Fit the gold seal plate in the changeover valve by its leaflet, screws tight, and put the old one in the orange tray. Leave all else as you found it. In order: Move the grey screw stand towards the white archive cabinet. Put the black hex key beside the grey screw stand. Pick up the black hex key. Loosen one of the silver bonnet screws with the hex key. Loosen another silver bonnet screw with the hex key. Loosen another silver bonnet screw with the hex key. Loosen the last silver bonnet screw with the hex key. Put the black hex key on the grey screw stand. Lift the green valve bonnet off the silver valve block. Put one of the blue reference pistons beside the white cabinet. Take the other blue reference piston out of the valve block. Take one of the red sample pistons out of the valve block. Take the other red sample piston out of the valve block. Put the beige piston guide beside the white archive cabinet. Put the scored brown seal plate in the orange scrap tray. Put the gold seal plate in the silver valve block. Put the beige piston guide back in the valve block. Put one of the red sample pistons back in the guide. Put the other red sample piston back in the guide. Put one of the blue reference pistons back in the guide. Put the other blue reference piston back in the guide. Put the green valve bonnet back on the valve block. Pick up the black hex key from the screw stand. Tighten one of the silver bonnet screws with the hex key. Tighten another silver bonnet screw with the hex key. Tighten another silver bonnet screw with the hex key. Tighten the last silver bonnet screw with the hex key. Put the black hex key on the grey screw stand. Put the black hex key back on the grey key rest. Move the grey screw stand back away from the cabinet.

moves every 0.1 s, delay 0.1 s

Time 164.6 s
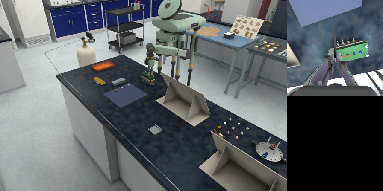C534 R515730676500600500458500591004e599692700

R501503498501470500500
R501503499500469500500
R501500499500469500500
R502500499500468500500
R502500499500468500500e503486507
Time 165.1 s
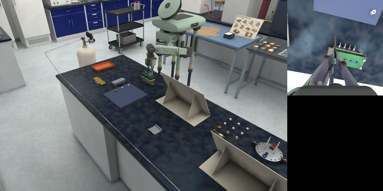C534 R516730675500600500417500556004e600688702

R502500500500469500500
R502501500500469500500
R502501500500472500500
R501501500500482500500
hold
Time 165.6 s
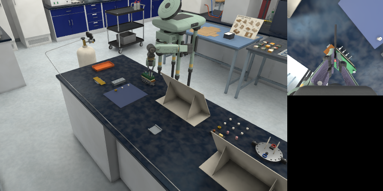C534 R517730675500600500400500505004e601682705

hold
R501500500500487500500
R502500501500471500500
R502500501500458500500e502493505
R502500502500449500500e500495503
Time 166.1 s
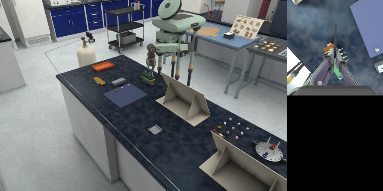C534 R518730675500600500403500474004e602679707

R502500503501444500500e501502500
R502500503500442500500e502498503
R501500504500443500500e502501501
R500500504500444500500e501501500
R499500504501444501500e501502500
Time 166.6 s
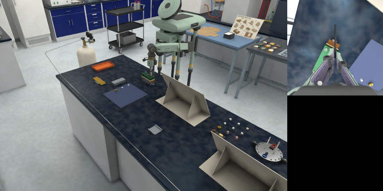C534 R519730676501600499472500404004e603678708

R498500504500443501500e500499501
R497500504500442501500e500500500
R496499503500442500500e499502498
R496499502500443501500e498500499
R496499502500444501500e499503498
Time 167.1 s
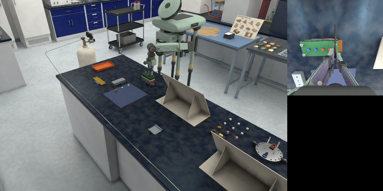C534 R518730678501600500570499428004e603678708

R495500501500444501500e499501498
R495499500500442501500e498504496
R495499499499442500500e497497499
R495499498499443500500e497499498
R496499497499442501500e497501497
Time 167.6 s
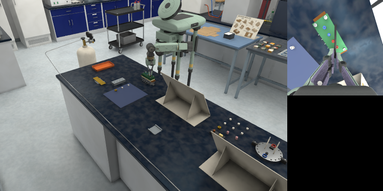C534 R516730679501600500597499524004e601678707

R497499497499443501500e498501498
R497499496500442501500e498499499
R498499496500446500500e498500499
R499500497499456500500e498496501
R499499498499470500500
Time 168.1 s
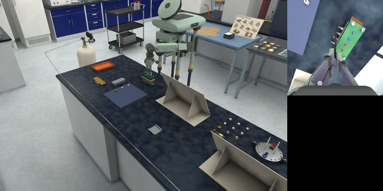C534 R515730677500600501531499595004e600677706

R500497499
R500494500500502500500
R500495501500525500500
R500499503500546500500
R501501503500556500500
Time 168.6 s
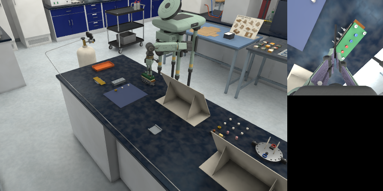C534 R515728677500600500536500593004e600676706

R502500503500559500500e502519493
R503500503500559500500
R503500502500558500500e503505500
R504500501500558500500
R504500501500558500500e502500502
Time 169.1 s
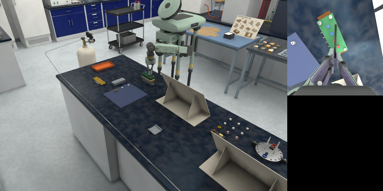C534 R516729678500600500599500513004e601685703

R503501500500558500500e502503501
R504500499500559500500e502497503
R503500498500559500500e501500501
R503500497500559500500e501497502
R502500497500559500500e500501500
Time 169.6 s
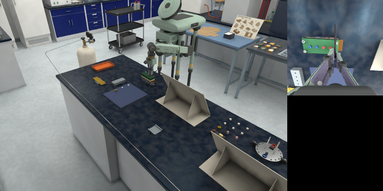C534 R518729678500600500560500420004e603686704

R502500496500559500500e500498501
R501500496500558500500e499503498
R500500496500558500500e498499499
R498500496500558500500e498501498
R498500497500559500500e497497499
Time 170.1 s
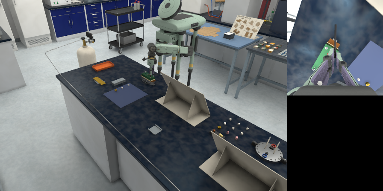C534 R518729676500600500459500409004e603686704

R498500497500559500500e497502497
R497499498500559500500e497499498
R496500499500559500500e497501497
R496500499500557500500e497496499
R497500500500559500500e497503497
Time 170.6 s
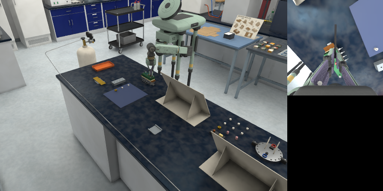C534 R517729675500600500400500492004e601686703

R497500500500557500500e498499499
R497500501500545500500e499497500
R498500501500529500500
R499503501500515500500
R500506500
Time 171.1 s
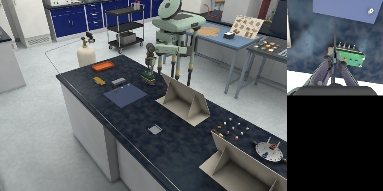C534 R516729675500600500425500566004e600686702

R500505500500501500500
hold
hold
R501500499500486500500
R502500499500471500500
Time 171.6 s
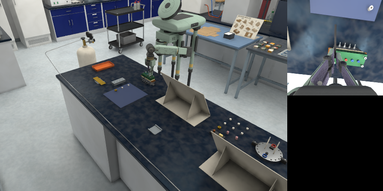C534 R516730675501600500425500566004e600687702

R503499499500455501500e504482510
R503499499499445500500
R504500500500440500500
R504500501500440500500e503491507
R503499502500440500500e503500503
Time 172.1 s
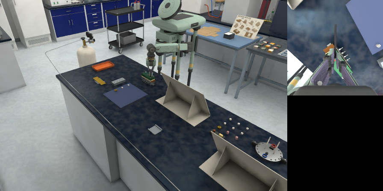C534 R517730675500600500402500481004e601678706

R503499503500439499500e503501502
R502499504500438500500e502498503
R501499504500440500500e502497503
R500500504500439500500e501501500
R499499504500439500500e501497502
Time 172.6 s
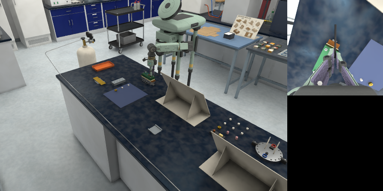C534 R519730676501600500473500404004e603677708

R498500504500438501500e501498502
R497500504500439501500e501499501
R496499503500438501500e500502498
R496499502500440501500e499503497
R495499501500440501500e498499499
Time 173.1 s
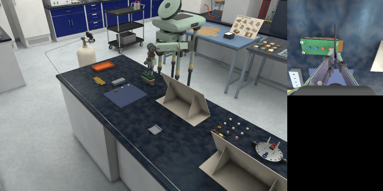C534 R518730678501600500575499434004e603677708

R495499500500439501500e498501498
R495499499499438501500e497504496
R495499499499438500500e498504496
R495499498499438500500e497505495
R496499497500440501500e498503497
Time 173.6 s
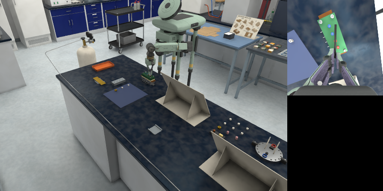C534 R516730678501600500592499539004e601677707

R497499496500439501500e498501498
R498500496499441500500e498492502
R499500496499453500500e498492503
R499499497499469500500e500496502
R500497498
